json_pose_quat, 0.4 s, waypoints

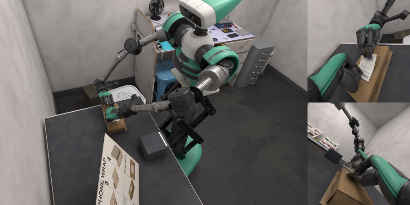R 483 -59 60, -2 82 -58, -2 58 82, 0, tips 15 40 124, 24 53 126, 6 53 125, -10 43 56, -22 42 51. L 492 8 46, -4 -20 -98, -75 66 -10, 0, tips 21 -44 80, 18 -47 124, 6 -43 74, -10 -40 66, -22 -39 59. Base. Camera 676 828 995, -34 -64 -69, -91 40 9
{"right": {"position": [0.483, -0.059, 0.060], "rotation": [0.003, 0.013, -0.888, -0.459], "gripper": 0.000, "thumb": [0.015, 0.040, 0.124], "index": [0.024, 0.053, 0.126], "middle": [0.006, 0.053, 0.125], "ring": [-0.010, 0.043, 0.056], "little": [-0.022, 0.042, 0.051]}, "left": {"position": [0.492, 0.008, 0.046], "rotation": [0.057, 0.406, -0.908, 0.083], "gripper": 0.000, "thumb": [0.021, -0.044, 0.080], "index": [0.018, -0.047, 0.124], "middle": [0.006, -0.043, 0.074], "ring": [-0.010, -0.040, 0.066], "little": [-0.022, -0.039, 0.059]}, "base": [0.000, 0.000, 0.000]}

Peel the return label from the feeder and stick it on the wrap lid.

{"right": {"gripper": 0.010, "thumb": [0.015, 0.031, 0.124], "index": [0.024, 0.062, 0.126], "middle": [0.006, 0.061, 0.124], "ring": [-0.010, 0.041, 0.060], "little": [-0.022, 0.041, 0.054]}, "left": {"position": [0.492, 0.009, 0.043], "rotation": [0.058, 0.406, -0.908, 0.080], "thumb": [0.021, -0.044, 0.081], "index": [0.017, -0.050, 0.125], "middle": [0.006, -0.044, 0.074], "ring": [-0.010, -0.040, 0.067], "little": [-0.022, -0.039, 0.060]}}
